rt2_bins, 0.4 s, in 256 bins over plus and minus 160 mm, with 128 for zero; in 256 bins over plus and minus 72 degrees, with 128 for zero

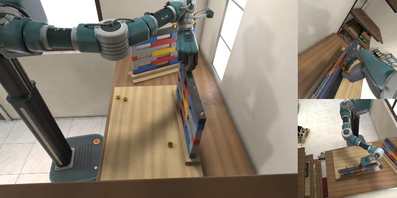R 676 -182 299, 0 1 -100, -4 -100 -1, 19, tips 15 29 124, 24 63 124, 6 64 125, -10 41 57, -22 41 52. Base. Camera 417 -797 743, 11 71 -70, 99 -17 -2

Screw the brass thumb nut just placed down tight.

0 128 128 128 128 128 185 205 128 128 128 128 128 128 128 128 128 128 128 128 128 128 128 128 128 128
